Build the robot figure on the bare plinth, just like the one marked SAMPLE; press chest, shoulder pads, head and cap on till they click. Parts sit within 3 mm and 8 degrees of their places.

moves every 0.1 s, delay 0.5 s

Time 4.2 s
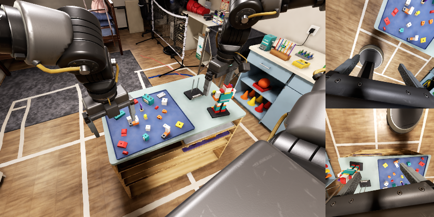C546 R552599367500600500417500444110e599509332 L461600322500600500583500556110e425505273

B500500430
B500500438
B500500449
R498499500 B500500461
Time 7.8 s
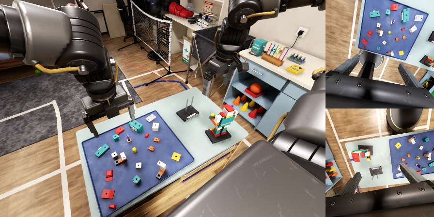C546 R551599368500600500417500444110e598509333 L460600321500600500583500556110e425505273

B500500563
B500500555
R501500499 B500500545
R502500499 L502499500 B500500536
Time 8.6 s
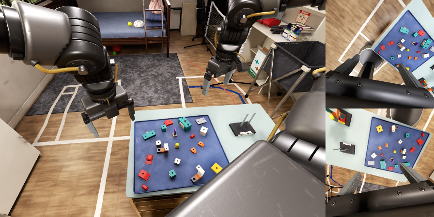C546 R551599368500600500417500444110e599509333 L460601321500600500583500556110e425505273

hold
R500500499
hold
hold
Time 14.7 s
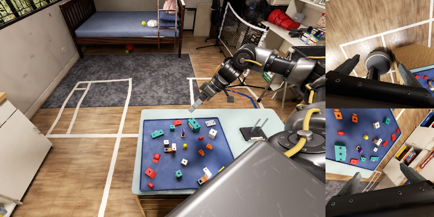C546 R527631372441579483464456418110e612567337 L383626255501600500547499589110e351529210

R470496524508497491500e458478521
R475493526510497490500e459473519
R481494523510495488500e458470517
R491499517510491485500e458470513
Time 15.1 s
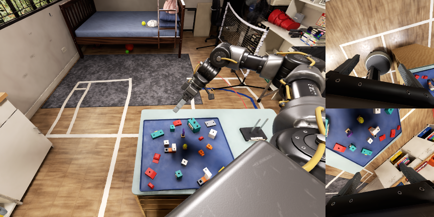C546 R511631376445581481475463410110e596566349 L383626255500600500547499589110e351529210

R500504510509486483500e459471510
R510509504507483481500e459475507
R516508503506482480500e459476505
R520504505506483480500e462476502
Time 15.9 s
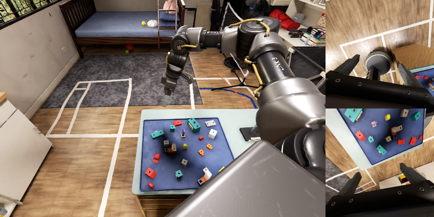C546 R503632389483598492494491401110e563545360 L383626255501600500547499589110e351530210

R519485512504492486500e478483495
R517484511504493488500e481484495
R515485510503494489500e484487495
R511486509503495491500e487488495
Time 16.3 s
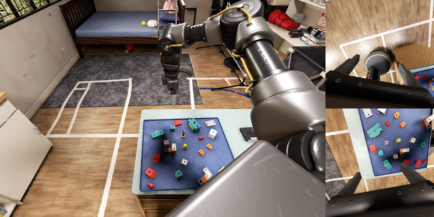C546 R512630393510599499513498401110e550536360 L383626255501600500547499589110e351529210

R508490506502497494500
R506492504502498496500
R504496503
hold
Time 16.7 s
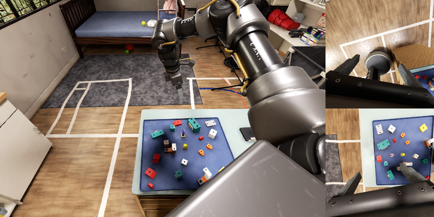C546 R519623398527596506523499403110e542530358 L383626255501600500547499588110e351529210

R501500500500500499500
hold
hold
R499510500500500500460
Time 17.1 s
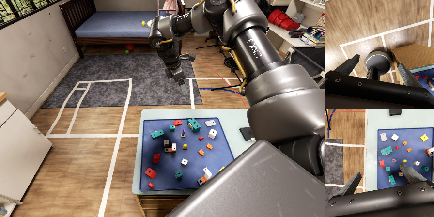C546 R521620400532594509527500404110e540527357 L383626255501600500547499588110e351529210

R500523500500500500460
R500538500500500500460
R500548500500500501460e498534508
R500556500500500501460e496542508
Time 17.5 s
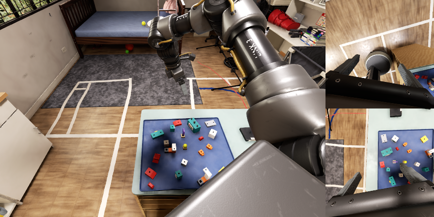C546 R521620400533594509527500404110e539528357 L383626255501600500547499589110e351529210

R500559500500500500465e495547506
R500561499500500500500e493550504
R499561499e494554501
R499561500e493554497
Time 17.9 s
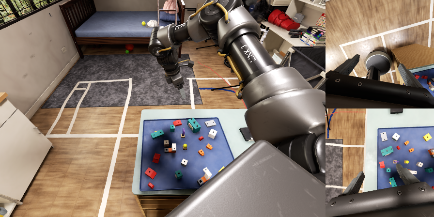C546 R521633400533594509527500404076e538537359 L383626255501600500547499589110e351529210

R500560500e490555494
R500553500e489546491
R500547499e488543489
R499537500e489536489
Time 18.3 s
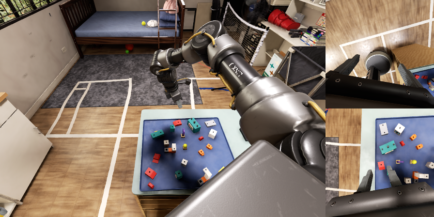C546 R521658400533594509526499404041e535557361 L383626255501600500547499589110e351530210

R500527500
R500515500
hold
hold
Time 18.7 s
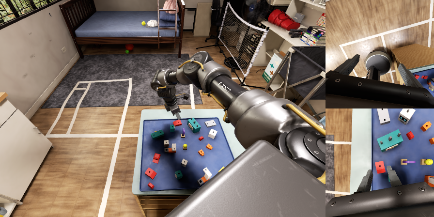C546 R521680399533594508526499404041e530577358 L383626255501600500547499589110e351529210

hold
hold
R500506502
R499511503
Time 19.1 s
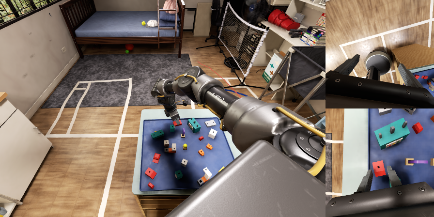C546 R521687399533594509526500404041e527584355 L383626255501600500547499588110e351529210

R499514501
R499512500
R500510500
R500507500
hold
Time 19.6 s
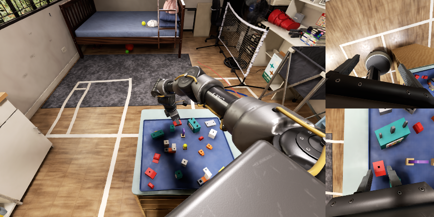C546 R521689400533594509526500404041e525587354 L383626255501600500547499589110e351529210

hold
hold
R500500500500500500460
hold
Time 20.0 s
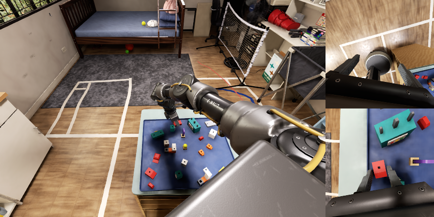C546 R521693400533594509526500404041e522592351 L383626255501600500547499588110e351529210

hold
hold
R500495500
R500486500
R500474501
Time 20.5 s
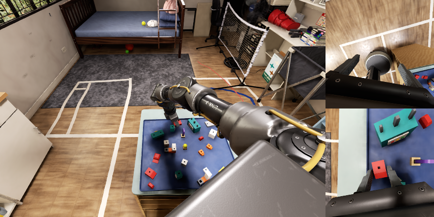C546 R521694400533594509526500404036e522592351 L383626255501600500547499589110e351529210

R500463500
R501458499
R501459499
R501465500
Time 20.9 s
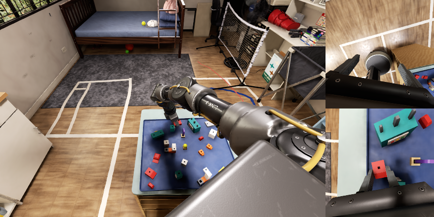C546 R521691400533594509527500404033e524589352 L383626255501600500547499589110e351529210

R500475500
R500485500
R500493500
hold
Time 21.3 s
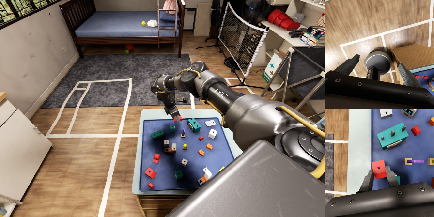C546 R521678400533594509527500404033e532575359 L383626255501600500547499588110e351529210

hold
B500500499
B500500490
B500500472
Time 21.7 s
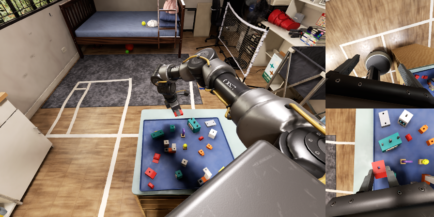C546 R521669400533594509526500404033e535570360 L383626255501600500547499589110e351529210

R502500500 B500500453
L502499502 B500500442
R503501501500501501500 B500500439
B500500444
L500500499 B500500459
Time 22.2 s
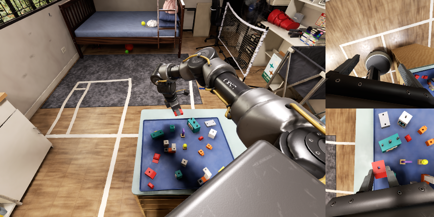C546 R521668400533594509526500404033e537570360 L383626255501600501547499589110e352529212

B500500478
R497499499
R497499500500499499500 L498500498
hold
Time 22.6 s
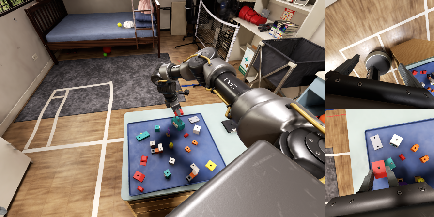C546 R521669400533594509526500403033e538570359 L383626255500600500547499588110e351529212

L500500499
R501500500
hold
hold
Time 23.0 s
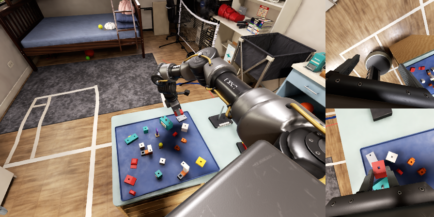C546 R521669400533594509526500403033e535570360 L383626255501600500547499589110e351529210

hold
R511496501500494500500
R524492503500487500500
R541487504500478500500
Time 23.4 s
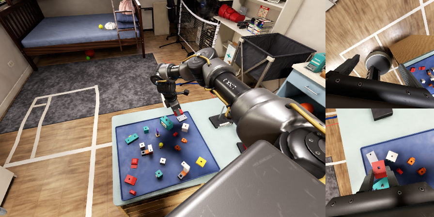C546 R521669400533594509526500404033e534570360 L383626255501600500547499588110e351529210

R552484504500472500500
R559482504500467501500e583479495
R560480505500466501500e584482487
R560480505500465500500e585489477
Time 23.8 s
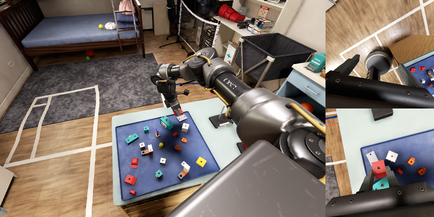C546 R524668401533594511532500405033e541568361 L383626255501600500547499588110e352529210

R560480505500465500500e583491470
R561480504500465500500
R560480504500465500500
R559481503500465500500
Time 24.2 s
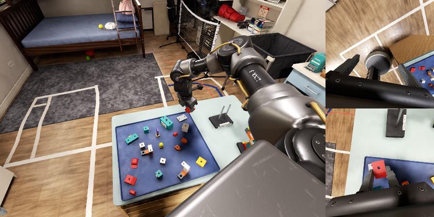C546 R547660403524594524571500429033e571559359 L383626255501600500547499589110e351529210

R559482503500465500500
R556488503500467500500
R549496503500471500500
R535508502500476500500
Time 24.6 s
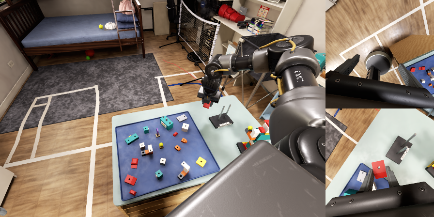C546 R568653404512594532594500465033e603556345 L383626255501600500547499588110e351529210

R519516501501483500500
R507513500501490500500
R502505500
hold
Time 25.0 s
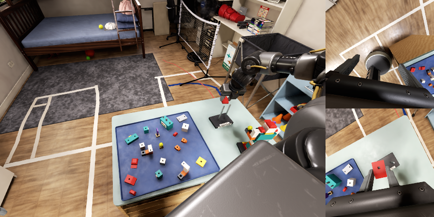C546 R591647405496594534599500511033e620558331 L383626255501600500547499589110e351530210

hold
hold
R500504500
R501509500500501499500
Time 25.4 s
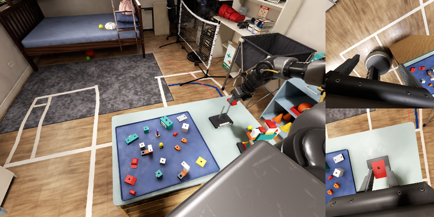C546 R599652406489594533595500532033e621559329 L383626255501600500547499589110e351529210

R502511499
R501510499
R500508500
R499506500
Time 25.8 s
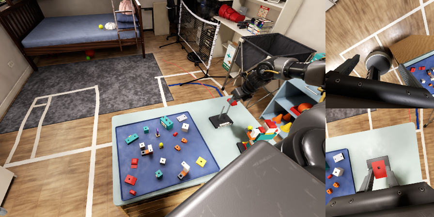C546 R599652406489594533595500531033e621559329 L383626255501600500547499589110e351529210

R500504500
hold
hold
hold
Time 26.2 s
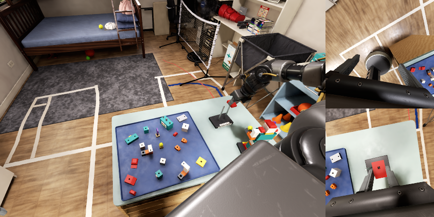C546 R599656406490594533595499531033e619559331 L383626255501600500547499588110e351529210

R499505499
R499513499
R499522499
R499529500e490513508
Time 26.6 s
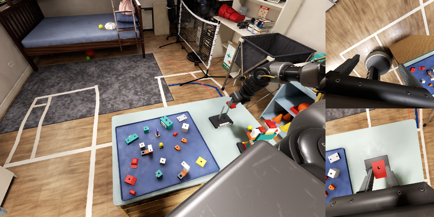C546 R599658406490594533595499531033e619560331 L383626255501600500547499588110e351529210

R499536500e487516511
R499541500
R499543500500500501500
R499542500
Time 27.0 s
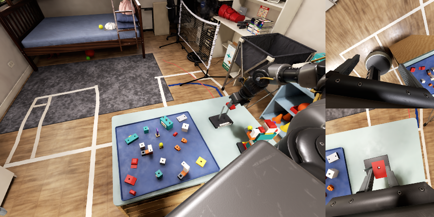C546 R599664406491594533595499530033e617561333 L383626255501600500547499589110e351529210

R499534500
R499523500
R499513499
R499508499
